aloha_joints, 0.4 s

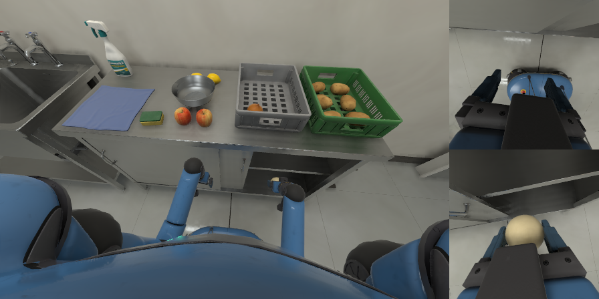R joints 6 -19 121 3 -71 -6, 429 -241 653, 52 0 -86, 0 -100 0, 72. L joints -10 -7 117 -1 -104 3, 397 159 650, 9 -1 -100, -12 -99 0, 94. Torso joints 503. Camera 102 7 1418, 56 6 -82, 10 -100 0
[-0.182, -0.130, 2.038, -0.009, -1.820, 0.057, 1.00, 0.109, -0.331, 2.118, 0.059, -1.246, -0.113, 0.77, 0.503]

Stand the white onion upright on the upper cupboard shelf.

[-0.182, -0.130, 2.030, -0.009, -1.815, 0.057, 1.00, 0.108, -0.302, 2.077, 0.059, -1.235, -0.113, 0.67, 0.504]
